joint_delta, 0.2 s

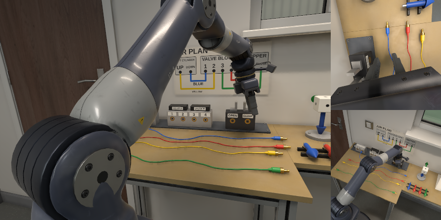R joints 20 57 43 -12 73 62, 649 -265 110, 5 -23 -97, -98 -19 0, 33. Torso joints 438. Camera -122 -190 318, 91 31 -25, 31 -95 -6

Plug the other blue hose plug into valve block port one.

R538552426486526539500
